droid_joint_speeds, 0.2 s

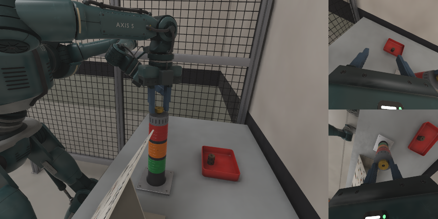R joints 112 4 -108 55 118 -89 99, 557 -24 1032, 0 1 -100, 79 62 0, 35. L joints 109 36 -104 119 48 -90 -78, 532 159 1037, 78 25 -58, 30 -96 -1, 78. Torso joints 346. Base. Camera 657 -506 1217, -16 92 -36, 98 19 5

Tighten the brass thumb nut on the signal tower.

[-0.12, 0.02, 0.23, -0.01, -0.24, -0.11, -1.95, 0.69, -0.01, 0.00, -0.01, 0.00, -0.01, 0.00, 0.01, 0.29, 0.004, 0.000, 0.000, 0.00]
